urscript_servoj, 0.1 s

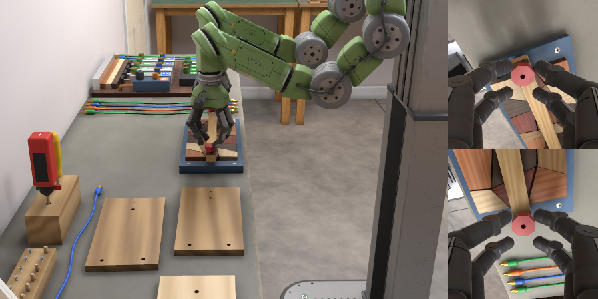R joints -3 -7 31 92 113 156 126, 453 -177 89, 0 0 -100, 99 -17 0, 24, tips 18 -20 146, 18 20 146, -18 20 146, -18 -20 147. L joints -10 -10 39 85 62 -151 -129, 453 130 90, 0 0 -100, 93 -37 0, 24, tips 19 20 146, 18 -20 146, -18 -20 147, -18 20 146. Torso joints 809. Base. Camera 424 1557 679, 0 -92 -40, -100 0 0
servoj([-0.0537, -0.1222, 0.5471, 1.5985, 1.9706, 2.7264, 2.1943]) # right
rq_move(207) # right
set_thumb([0.018, -0.020, 0.146]) # right
set_index([0.018, 0.020, 0.146]) # right
set_middle([-0.018, 0.020, 0.146]) # right
set_ring([-0.018, -0.020, 0.147]) # right
servoj([-0.1798, -0.1805, 0.6871, 1.4850, 1.0875, -2.6295, -2.2520]) # left
rq_move(207) # left
set_thumb([0.019, 0.020, 0.146]) # left
set_index([0.018, -0.020, 0.146]) # left
set_middle([-0.018, -0.020, 0.147]) # left
set_ring([-0.018, 0.020, 0.146]) # left
set_torso([0.809])
set_base([0.000, 0.000, 0.0000])

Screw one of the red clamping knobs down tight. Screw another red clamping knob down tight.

servoj([-0.0527, -0.1739, 0.6485, 1.5304, 2.0128, 2.6779, 1.7471]) # right
rq_move(206) # right
set_index([0.018, 0.021, 0.146]) # right
set_middle([-0.018, 0.021, 0.146]) # right
servoj([-0.1821, -0.2362, 0.7971, 1.4031, 1.0350, -2.5676, -1.8126]) # left
rq_move(206) # left
set_thumb([0.018, 0.020, 0.146]) # left
set_middle([-0.018, -0.019, 0.147]) # left
set_base([0.000, 0.000, -0.0001])
